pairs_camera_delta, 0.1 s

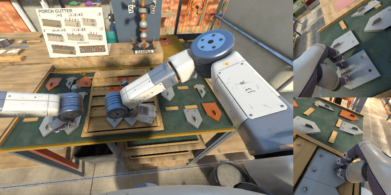R 6 84 580, 3 38 93, 100 -2 -2, 0, tips 15 40 125, 24 52 126, 5 54 125, -10 43 56, -22 42 51. L -376 126 570, -6 54 84, 99 -5 10, 21, tips 15 -29 125, 24 -65 125, 7 -65 125, -10 -40 66, -21 -39 60. Base. Camera 558, 0 -65 -76

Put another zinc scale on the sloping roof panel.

R: position x=+0 y=+0 z=+0 grip=+1 thumb thumb_x=+0 thumb_y=+1 thumb_z=+0 index index_x=+0 index_y=-1 index_z=+0 middle middle_x=+0 middle_y=-1 middle_z=+0 ring ring_x=+0 ring_y=+0 ring_z=+0 little little_x=+0 little_y=+0 little_z=+0 | L: position x=+1 y=+1 z=+2 grip=-10 thumb thumb_x=+0 thumb_y=-6 thumb_z=+0 index index_x=+0 index_y=+5 index_z=+0 middle middle_x=+0 middle_y=+4 middle_z=+0 ring ring_x=+0 ring_y=+0 ring_z=+0 little little_x=-1 little_y=+0 little_z=+0
